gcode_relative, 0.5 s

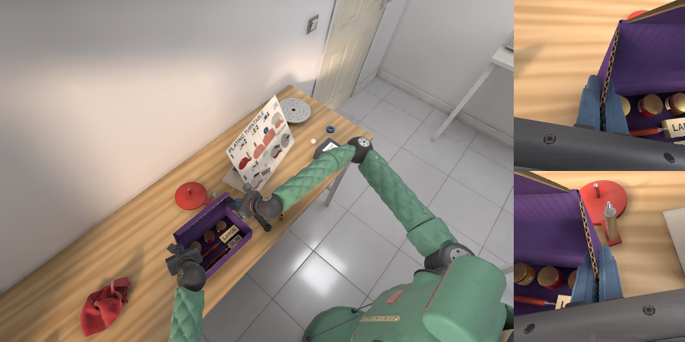R 821 88 175, 78 18 -60, 24 -97 2, 3. L 830 357 175, 76 -23 -61, -30 -95 -3, 3. Base. Camera 384 471 1249, 36 -43 -82, -73 -68 4

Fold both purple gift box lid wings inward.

T1 G91 G1 X-19.8 Y11.5 Z-13.0 A4.1 B-5.9 C-18.3 S2.0
T2 G91 G1 X-20.8 Y-11.1 Z-12.7 A-3.7 B-3.0 C18.2 S0.0
